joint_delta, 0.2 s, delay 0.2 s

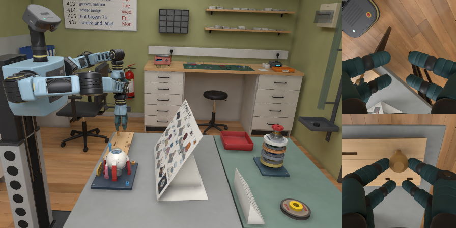R joints 96 -3 -108 83 98 -72 -7, 400 98 67, 0 0 -100, -2 100 0, 22, tips 19 -19 131, 19 19 131, -19 12 129, -19 -13 129. L joints 138 93 -123 132 -82 103 91, 335 344 202, 0 0 -100, 64 77 0, 20, tips 19 18 109, 19 -18 109, -19 -18 109, -19 18 109. Torso joints 727. Base. Camera 684 -1223 638, -1 94 -34, 100 3 3

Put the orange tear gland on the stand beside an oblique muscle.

R520512519512514480498485t500504499i500493498m500502500r500498500 L500500500500500500500501t500499500i500500500m500500500r500499500 B500500500
